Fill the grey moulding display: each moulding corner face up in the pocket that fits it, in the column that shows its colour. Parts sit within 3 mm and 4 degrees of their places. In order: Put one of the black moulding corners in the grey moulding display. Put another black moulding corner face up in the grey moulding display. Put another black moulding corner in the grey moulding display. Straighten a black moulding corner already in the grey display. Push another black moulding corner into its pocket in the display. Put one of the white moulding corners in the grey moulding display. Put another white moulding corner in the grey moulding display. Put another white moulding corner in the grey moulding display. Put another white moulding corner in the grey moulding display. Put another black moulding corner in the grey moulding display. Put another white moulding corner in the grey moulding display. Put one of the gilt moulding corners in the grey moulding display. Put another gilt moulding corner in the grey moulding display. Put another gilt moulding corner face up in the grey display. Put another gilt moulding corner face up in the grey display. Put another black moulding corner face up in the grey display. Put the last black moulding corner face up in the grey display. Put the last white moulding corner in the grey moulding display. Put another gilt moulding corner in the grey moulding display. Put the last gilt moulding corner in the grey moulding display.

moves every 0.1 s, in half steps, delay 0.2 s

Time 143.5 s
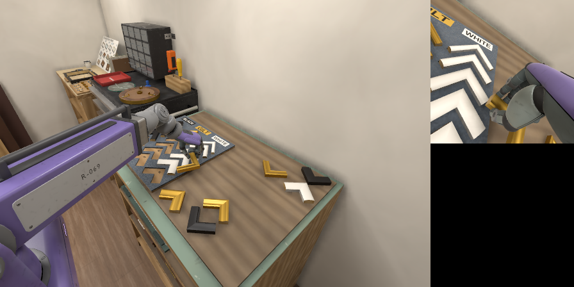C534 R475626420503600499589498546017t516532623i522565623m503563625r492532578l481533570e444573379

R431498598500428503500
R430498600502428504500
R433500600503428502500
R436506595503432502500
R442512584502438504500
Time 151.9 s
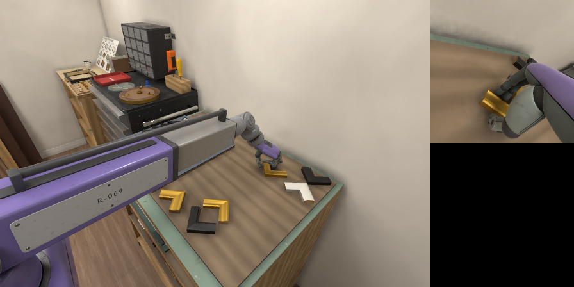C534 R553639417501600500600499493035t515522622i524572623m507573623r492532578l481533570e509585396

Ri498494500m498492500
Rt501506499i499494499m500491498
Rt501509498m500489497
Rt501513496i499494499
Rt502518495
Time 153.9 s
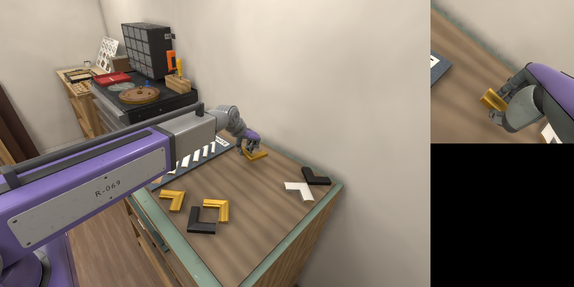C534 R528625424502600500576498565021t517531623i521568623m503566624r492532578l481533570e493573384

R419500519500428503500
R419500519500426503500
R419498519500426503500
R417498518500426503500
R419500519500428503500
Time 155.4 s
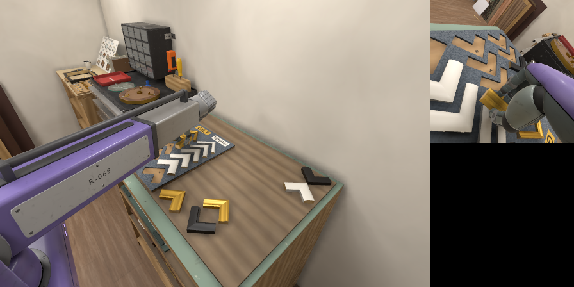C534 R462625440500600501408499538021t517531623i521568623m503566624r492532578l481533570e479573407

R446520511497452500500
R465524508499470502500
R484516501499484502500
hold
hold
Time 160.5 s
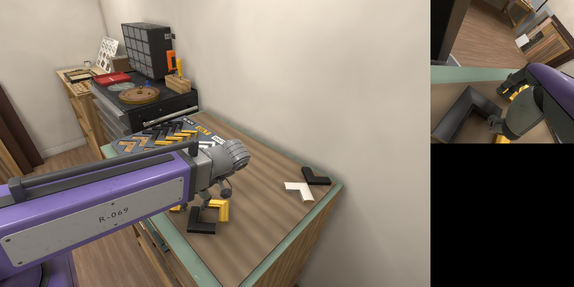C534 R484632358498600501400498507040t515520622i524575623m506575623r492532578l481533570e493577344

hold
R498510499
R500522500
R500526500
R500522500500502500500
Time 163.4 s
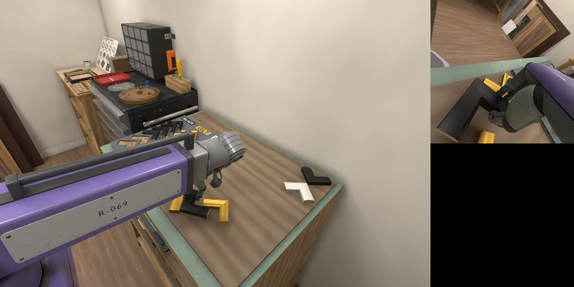C534 R481626369499600500405499531025t516528624i522568624m504568625r492532578l481533570e491574347

R460496616503576500500
R457498614503578500500
R456500608504576501500
R453500602504576501500
R448498598503578500500
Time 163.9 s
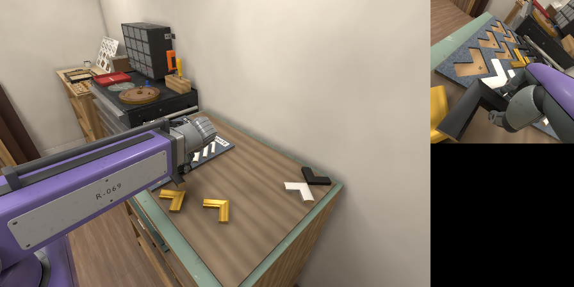C534 R470625401499600499447500585025t516528624i522568624m504568625r492532578l481533570e475572359

R446498591504576498500
R441498588504576498500
R437498580503576500500
R435498576503576500500
R432498570504576498500
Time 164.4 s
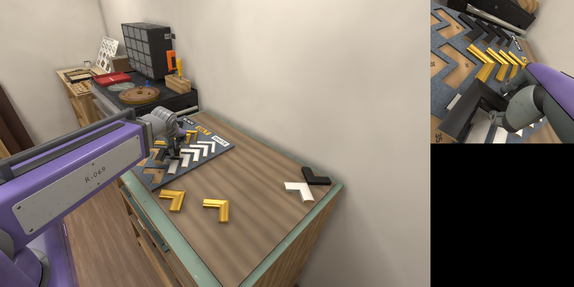C534 R456626426500600500514500599025t516528624i522568624m504568625r492532578l481533570e450572372

R428496564502576497500
R424496559501576498500
R425498555500576500500
R423500551500576500500
R421500547500574500500
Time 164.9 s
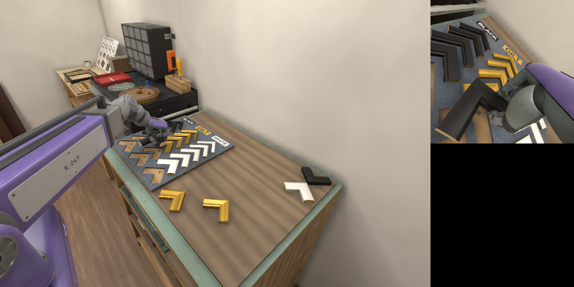C534 R437625444501600501575499566025t516528624i522568624m504568625r492532578l481533570e420573395

R423504541500570500500
R429510536500566500500
R446520525500550500500
R464526516499532502500
R484518506499516502500
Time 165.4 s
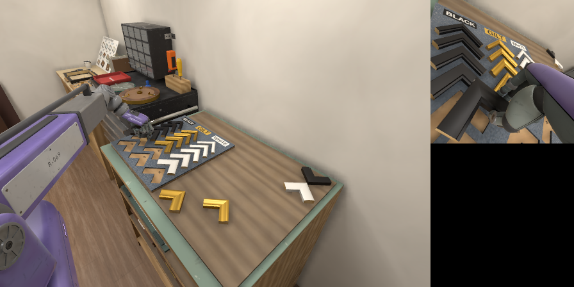C534 R417627455502600501600498507025t516528624i522568624m504568625r492532578l481533570e394574422

hold
hold
hold
R501508498498500503500
R503518500
R503520500499500504500
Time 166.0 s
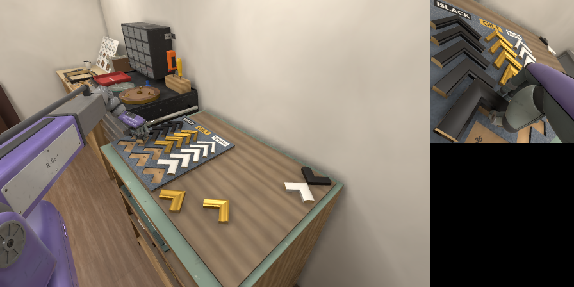C534 R413630457502600500600498496025t516528624i522568624m504568625r492532578l481533570e389578429

R501514498
R501508498
R501506498
hold
hold
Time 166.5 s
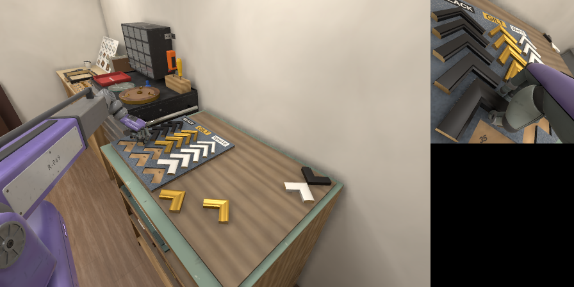C534 R413635457499600499600501496025t516528624i522568624m504568625r492532578l481533570e390581430

hold
R501500498t499502499i500495500m500495499
Rt500499500i500499500m500499500
Ri500501500m500501500
R500500497t500501500i500502500m500502500
Rt500501500i500502500m500502500
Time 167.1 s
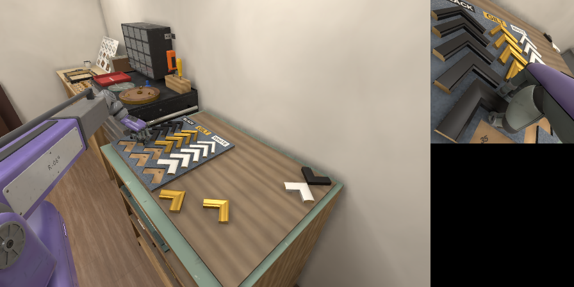C534 R414635457499600499600501496027t516526624i522568623m504568625r492532578l481533570e390581430

Rt500500499i500502500m500502500
Rt500495499i499504499m500506499
Rt499493498i500505499m501507498
Rt499496498i501502499
Rt499500499i502500500m502501499
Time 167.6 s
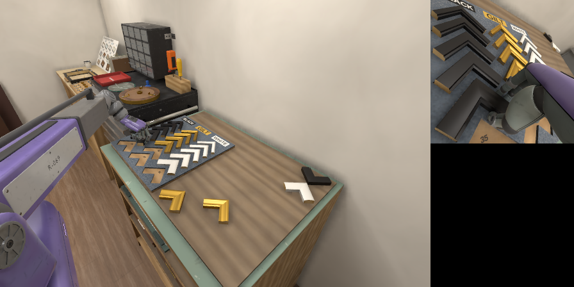C534 R413635457499600499600501496031t516525623i522571624m504570624r492532578l481533570e390581430

R501496498t499499500i501501500m501500500
R501486498t499497500i501504500m501502500
R501474496i500503500m500502500
R499462494t500498500
R510458492
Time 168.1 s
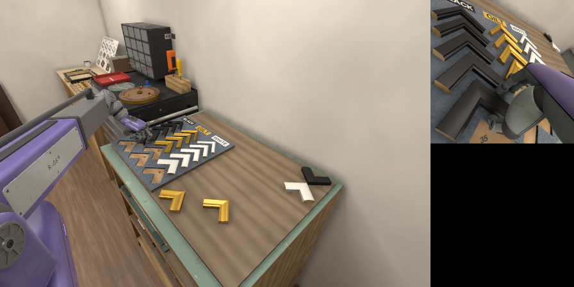C534 R413635457499600499600501496041t515520622i523575623m506576623r492532578l481533570e390581430

R552464485
R595478476
R619486469501500498500
R624492465
R626496463
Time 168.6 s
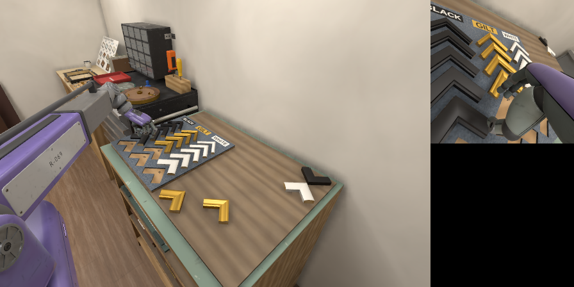C534 R424626454499600499600501496044t515518622i523577623m506577623r492532578l481533570e399573426

R626498463
R628498463
R628498463
R628498463
R626498463
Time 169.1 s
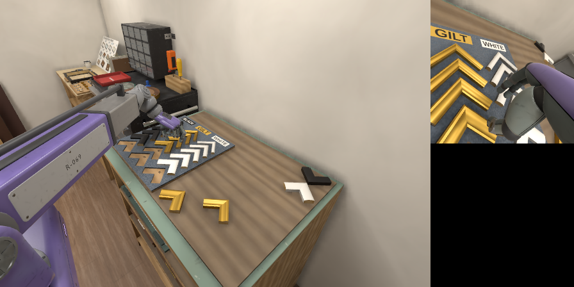C534 R458625445499600499600501496044t515518622i523577623m506577623r492532578l481533570e428573417

R628498463
R630498461
R627498462
R628498463
R626498463501500496500
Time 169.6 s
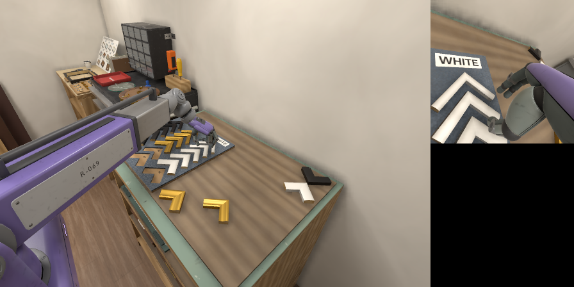C534 R492625435499600499600501497044t515518622i523577623m506577623r492532578l481533570e457573409

R626498463
R628498463
R628498463
R628498463501500498500
R626498463
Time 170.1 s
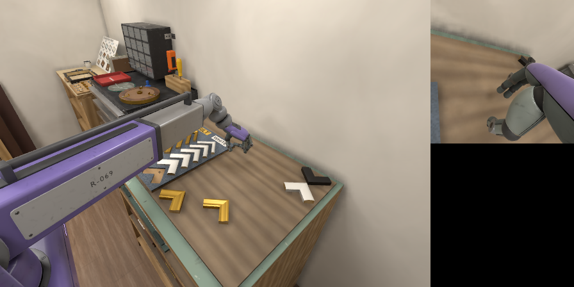C534 R527625426500600499600500497044t515518622i523577623m506577623r492532578l481533570e486573402

R627498464
R628498463
R626498463
R626500463
R620508464
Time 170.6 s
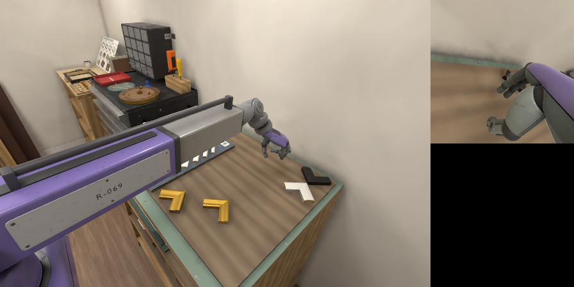C534 R561626416500600499600500497044t515518622i523577623m506577623r492532578l481533570e516573395

R604516470
R571526479
R542530488
R516518494
R504506498501500498500
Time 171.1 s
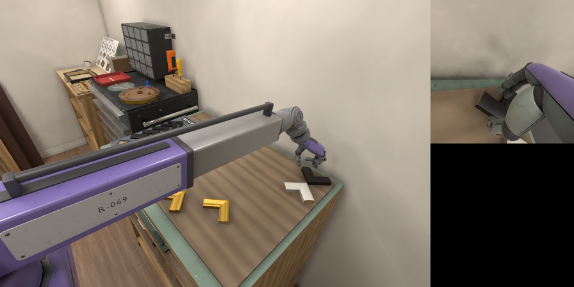C534 R590629408500600500600500497044t515518622i523577623m506577623r492532578l481533570e543577389

hold
hold
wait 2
R498496499
hold
hold
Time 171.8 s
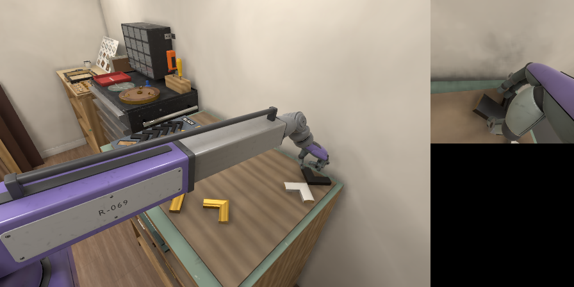C534 R592632408501600500600499497044t515518622i523577623m506577623r492532578l481533570e544579389

R500500497
R498510496
R498518496
R500522497
R500520497
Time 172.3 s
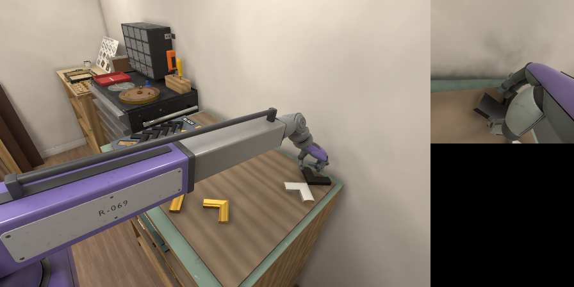C534 R592634408501600500600499497044t515518622i523577623m506577623r492532578l481533570e544580389

R500516497
R500510497
R498504499
R498500499
hold
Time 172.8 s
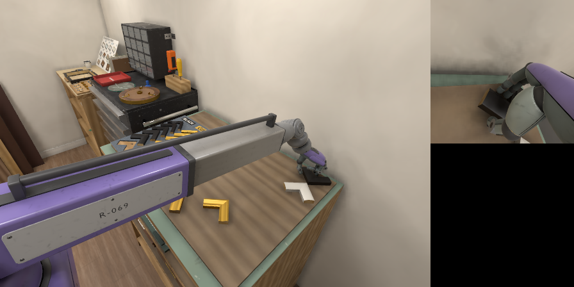C534 R592638407501600500600499497044t515518622i523577623m506577623r492532578l481533570e544585389

hold
Rt502512500i498494500m498492500
hold
Rt501509500i498494500m499492500
Rt501507499i499494500m500491500
Rt501511498m500491500
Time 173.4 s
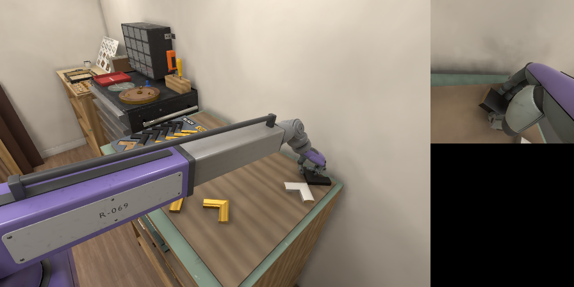C534 R592638408501600500600499497032t516525623i522573623m504572623r492532578l481533570e544585389

Rt501515497i500494500m499490499
Rt501519495i500494500m500490498
Rt501521494m500490497
Rt501522494i500489499
hold
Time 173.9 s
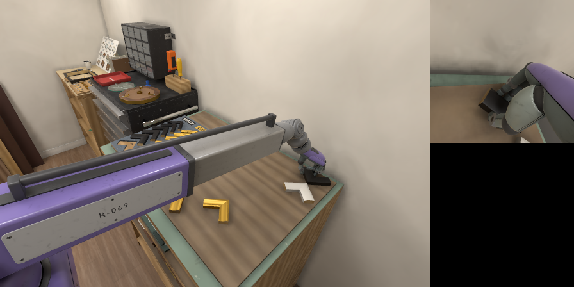C534 R592638408501600500600499497030t517526623i521571624m503570625r492532578l481533570e544585389

hold
Rt498507497
R500496497t499511495
R500478497t499515493
R493456500500496500500t500521493
R461442507500482500500t502527491
R425442513500464500500
R394458519500450500500
